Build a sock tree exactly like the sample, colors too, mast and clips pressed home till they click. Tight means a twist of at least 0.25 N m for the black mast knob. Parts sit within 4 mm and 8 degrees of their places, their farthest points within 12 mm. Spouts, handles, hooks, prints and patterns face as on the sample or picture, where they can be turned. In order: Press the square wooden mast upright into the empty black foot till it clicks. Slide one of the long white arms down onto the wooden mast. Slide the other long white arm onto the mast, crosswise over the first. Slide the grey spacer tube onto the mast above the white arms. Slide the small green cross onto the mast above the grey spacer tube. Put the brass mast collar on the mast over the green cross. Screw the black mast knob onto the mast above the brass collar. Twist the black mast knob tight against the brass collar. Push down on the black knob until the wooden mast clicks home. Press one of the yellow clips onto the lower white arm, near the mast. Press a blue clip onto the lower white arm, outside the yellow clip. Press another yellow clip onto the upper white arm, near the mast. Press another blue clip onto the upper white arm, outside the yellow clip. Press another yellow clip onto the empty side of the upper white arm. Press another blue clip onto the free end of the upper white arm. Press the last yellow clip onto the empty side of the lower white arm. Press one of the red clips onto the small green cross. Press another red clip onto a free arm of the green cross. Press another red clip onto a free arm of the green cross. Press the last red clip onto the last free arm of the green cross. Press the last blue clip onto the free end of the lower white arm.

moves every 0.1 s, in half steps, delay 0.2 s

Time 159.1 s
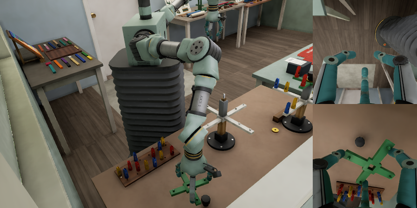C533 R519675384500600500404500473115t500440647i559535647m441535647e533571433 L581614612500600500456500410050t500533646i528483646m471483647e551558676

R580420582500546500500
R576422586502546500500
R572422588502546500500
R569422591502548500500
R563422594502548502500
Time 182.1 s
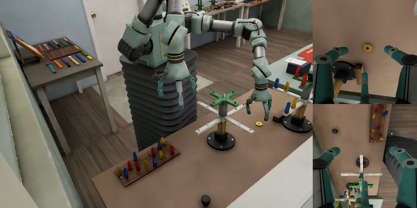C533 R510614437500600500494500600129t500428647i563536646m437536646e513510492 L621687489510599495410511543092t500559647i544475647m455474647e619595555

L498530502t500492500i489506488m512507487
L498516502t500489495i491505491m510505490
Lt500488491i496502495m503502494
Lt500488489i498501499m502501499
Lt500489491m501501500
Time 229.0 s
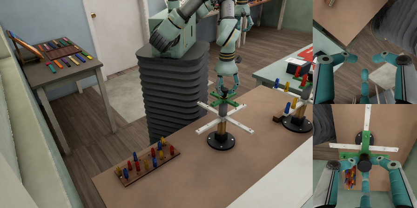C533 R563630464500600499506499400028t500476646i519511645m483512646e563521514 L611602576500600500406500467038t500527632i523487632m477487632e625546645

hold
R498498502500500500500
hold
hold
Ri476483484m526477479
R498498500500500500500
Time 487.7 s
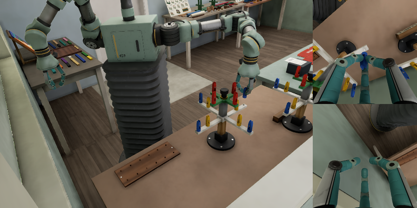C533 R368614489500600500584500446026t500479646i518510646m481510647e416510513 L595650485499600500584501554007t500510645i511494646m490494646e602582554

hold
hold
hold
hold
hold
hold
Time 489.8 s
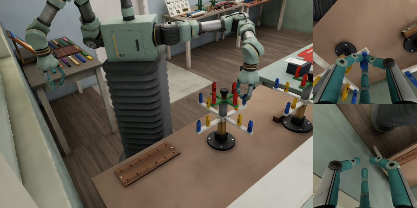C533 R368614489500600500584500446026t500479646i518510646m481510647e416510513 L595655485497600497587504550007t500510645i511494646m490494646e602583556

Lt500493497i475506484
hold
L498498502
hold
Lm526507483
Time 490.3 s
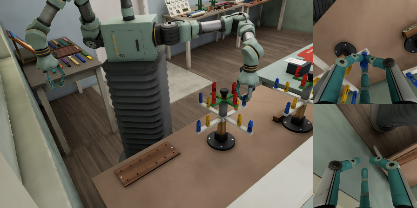C533 R368614489500600500584500446026t500479646i518510646m481510647e416510513 L595656485497600497587504550007t500510646i511494646m490494646e602583555

L498498502
L498506504
L496516504i474506484
L496524504
L497528506
L497530506t500487492i480511487m521512486
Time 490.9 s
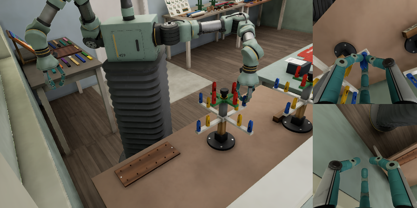C533 R368614489500600500584500446026t500479646i518510646m481510647e416510513 L595657485497600497587504550007t500510645i511494646m490494646e602583555

L498526504
Lm521509487
L496516502
hold
hold
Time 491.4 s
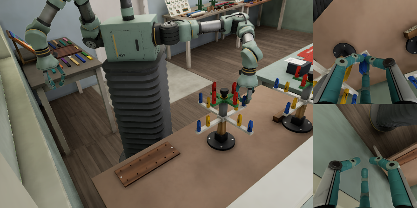C533 R368614489500600500584500446026t500479646i518510646m481510647e417511513 L595660485497600496587504550005t500509644i510496644m489497644e602584555

hold
L498520504
L498526504
L498528504
L496528502
hold
L498528502
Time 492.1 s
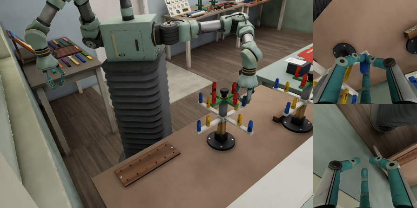C533 R368615489500600500584500446026t500479646i518510646m481510647e417511513 L595661485497600496587504550005t500510644i510498643m489499644e602584555

L498528504
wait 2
L498518502
L500506502
L500496500
L500488500
L498488500
L498488500
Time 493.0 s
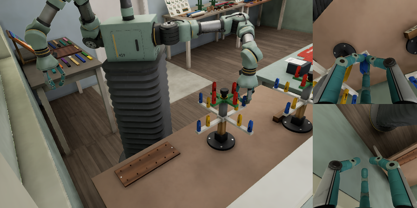C533 R368615489500600500584500446026t500479646i518510646m481510647e417511513 L595660485497600497587504550005t500510644i511497644m489499644e602584555

hold
hold
L498492500i479509487m521508487
Lt500490495i484507491m516506491
Lt500497498i494502497m506502497
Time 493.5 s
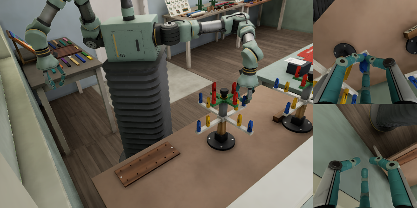C533 R368614489500600500584500446026t500479646i518510646m481510647e416510513 L595660485497600497587504550006t500510645i511497645m489498645e602583555

L498490500t500501500i501500500m499500500
Lt500502500i502499500m498499500
L498488500t500503500i502498500m497498500e500506498
L498476502t500503499i502498499m497497499
L498458502t500513500i510491500m489491501
L498426502t500521501i520485500m483487501
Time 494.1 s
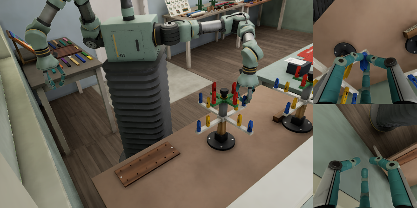C533 R368614489500600500584500446026t500479646i518510646m481510647e416511513 L595658484497600497587504550012t500514645i515496646m487497645e602583555

L496402500t500527502i523484501m477484502
L489386495t500528501i524485501m476484501
L481382490m482488500e500480484
L472390483502498500500i509494500e502486466
L465400476
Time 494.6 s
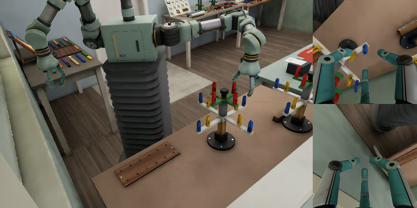C533 R368614489500600500584500446026t500479646i518510646m481510647e417511513 L594641484497600497587504550076t500547647i541477647m461478647e601580556

L458416468i501499500
L452430463502498498500
L441446456
L430458450502498498500
L415472441
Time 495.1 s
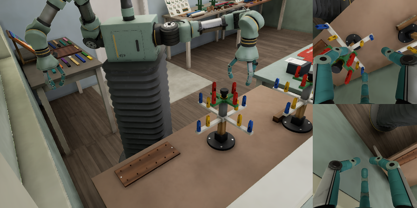C533 R368614488500600500584500446026t500479646i518510646m481510647e416511513 L585621476498600498586503551090t500553647i546474647m454474646e602577544

L402480435502498498500
L390486436502496498500
L381488443
L374488456
Re502502500 L370488470500498500500e452522381
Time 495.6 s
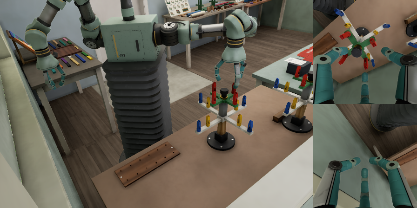C533 R368614488500600500584500446026t500479646i518510646m481510647e417511513 L567617464500600500585501553090t500553647i546474647m454474646e600581525

Re502502502 L366488487e450504393
Re500506500 L367490499e447490403
L368490509e444484410
L373492514500500500500e440486412
L385492515e438490418
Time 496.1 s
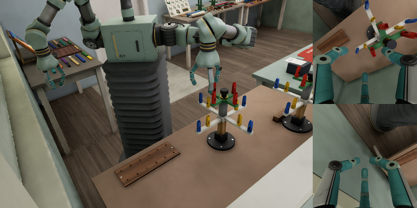C533 R368614489500600500584500445026t500479646i518510646m481510647e417511514 L537615458500600500584500554090t500553647i546474647m454474646e588584496

L403494513
L429496510
L453496509
L475496507
hold
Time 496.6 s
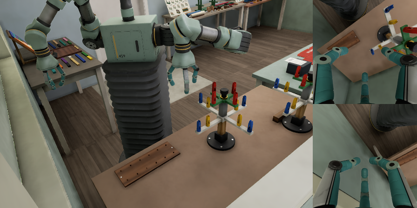C533 R368615488500600500584500446026t500479646i518510646m481510647e417511514 L517615460500600500584500554090t500553647i546474647m454474646e577583482

hold
hold
hold
L502506498500522500500t500492500i493504500m508504500
L505514493500546500500t500488500i490506500m511506500
L511522491500572500500t500488500i490506500m511506500
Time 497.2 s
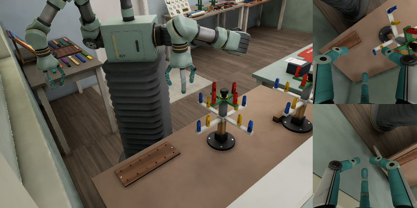C533 R368614489500600500584500446026t500479646i518510646m481510647e417511514 L516614460500600500584500554090t500553647i546474647m454474646e577583481

L515526486500584500500t500488500i490506500m510506500
L517528486500592500500t500488500i489506500m510506500
L516528484498596500500t500488500i489506500m510506500
L517528486498598500500t500488500i489506500m510506500
L517528486498598500500t500498499i497502499m502502499
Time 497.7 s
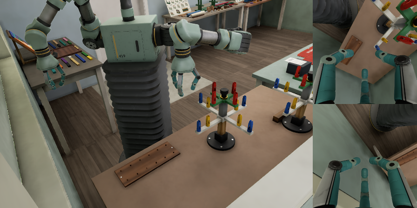C533 R368614489500600500584500446026t500479646i518510646m481510647e417511514 L519620457500600501600500501053t500533647i531483647m470483647e580583484

L514530484500596498500t500492497i490506496m510506496
L516530484500596498500t500499500i498501500m502501500
L514530484500596500500t500493499i492505498m508504498
L517528486500596500500t500489496i487507494m512507495
L515528486500596500500t500500501i500500501m500500501
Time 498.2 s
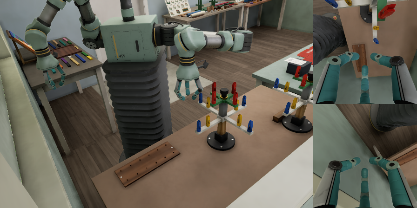C533 R368614489500600500584500446026t500479646i518510646m481510647e417511514 L522626453500600500580500440030t500523645i520489645m480489645e582583487

L517528486498598500500t500496499i495503499m505503499
L516530484498598500500t500507503i507496504m493496504
L516530484498596500500
L514530484500596500500t500505502
L514528484500596500500
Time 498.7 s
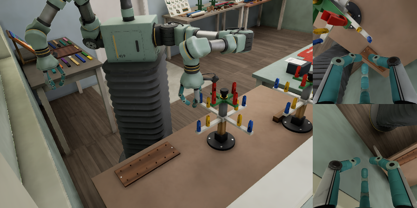C533 R368614488500600500584500446026t500479646i518510646m481510647e417511514 L526633450500600500520500402018t500518645i514492644m485492644e584583489

L514528484500596500500
L515528486500594500500
L513526488500584500500
L511522491498572500500
L506520495498550500500
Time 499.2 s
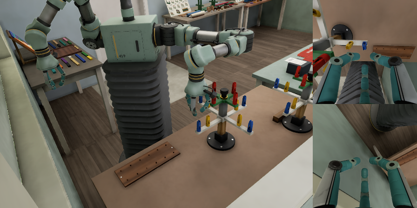C533 R368614488500600500584500446026t500479646i518510646m481510647e417511514 L530641445500600500446500416030t500523647i519489646m480489646e584584490

L504518500498530500500
L500512502500514498500
hold
hold
hold
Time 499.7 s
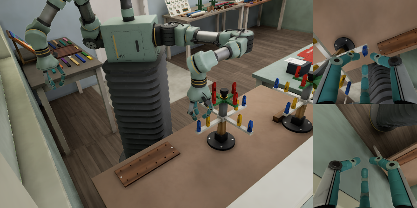C533 R368614489500600500584500446026t500479646i518510646m481510647e417511514 L531645444500600500423500436030t500523647i519489646m480489646e584585490

L498516502t500497500i498501500m503501500
L500536500t500495498i495503498m505503498
L500550500t500497500i498501500m502501500
L500548500t500495498i494503498m506504497
L500538502t500501501i501499501m499500501
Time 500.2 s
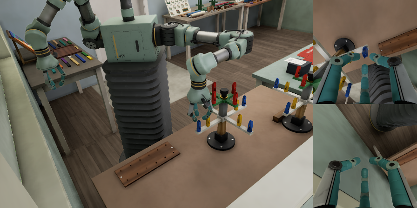C533 R368614489500600500584500446026t500479646i518510646m481510647e417511514 L531648444501600500423500436025t500521646i518490646m482489646e584586490

L498526502t500496498i495503498m505503498
L498512502t500502501i503499502m497498502
hold
hold
hold
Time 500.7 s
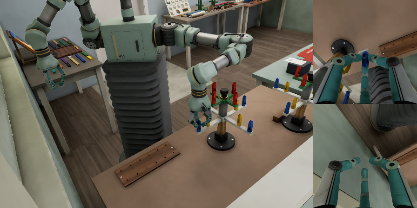C533 R368614488500600500584500446026t500479646i518510646m481510647e417511514 L532656444500600500423501436017t500517645i514492645m486492645e584590490

Lt500497500i496502500m503502500
Lt500496500i495502500m504503500
Lt500496500i495503500m505503500
Lt500496500i495503500m505503500
Lt500496501i495503500m501500500
Lt500501500i495503499
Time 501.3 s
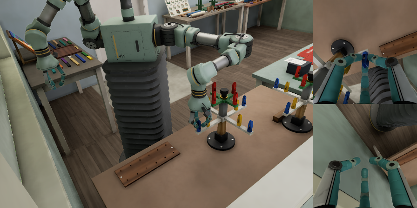C533 R368614488500600500584500446026t500479646i518510646m481510647e417511514 L532657444500600500423500436016t500516646i513492647m486492647e584590490

Lt500496498i494503497m507504497
Lt500489494i486508491m517510491
Lt500486493i483510488m520511488
Li483509489
Li483508489
Lm518509489
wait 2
L498496502500510500500
L498496502500520500500
